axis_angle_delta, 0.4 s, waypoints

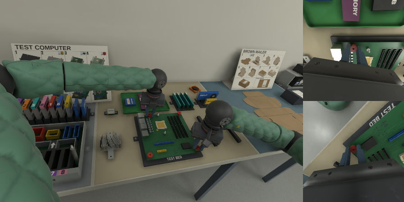R 494 -110 850, 0 0 -100, 47 88 0, 20. L 712 58 851, 1 1 -100, -23 -97 -1, 20. Base. Camera 208 247 1380, 72 -27 -64, -23 -96 14

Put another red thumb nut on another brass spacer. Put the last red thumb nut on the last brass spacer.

right position: 0.0 0.0 0.0; gripper: 1.6
left position: 0.0 0.0 -0.1; rotation: -0.20 0.98 -0.02 0.1; gripper: 1.6
base: 0.0 0.0 0.0
